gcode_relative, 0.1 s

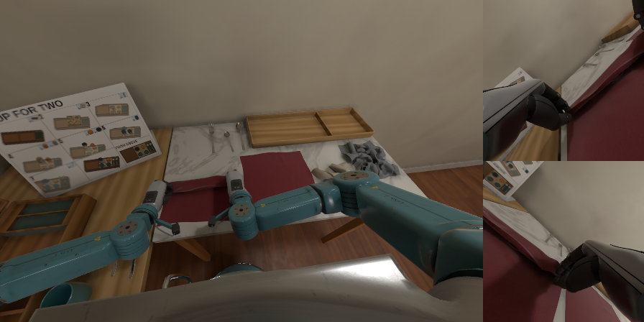R 430 -16 870, 44 0 -90, 90 0 44, 3, tips 16 38 124, 21 56 125, 4 56 125. L 423 218 867, 44 0 -90, -90 0 -44, 0, tips 15 -42 123, 21 -55 125, 4 -53 124. Base. Camera 127 -9 1402, 60 -8 -79, -13 -99 0

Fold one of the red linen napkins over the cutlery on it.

T1 G91 G1 X-0.5 Y0.0 Z0.0 A0.0 B0.0 C0.0 S8.0
T1 M100 (index) 0.0 1.1 0.0
T1 M100 (middle) 0.0 1.0 0.0
T2 G91 G1 X-0.5 Y0.0 Z0.0
T2 M100 (thumb) -0.1 5.3 1.1
T2 M100 (index) 0.2 -4.7 1.0
T2 M100 (middle) 0.0 -3.5 0.5
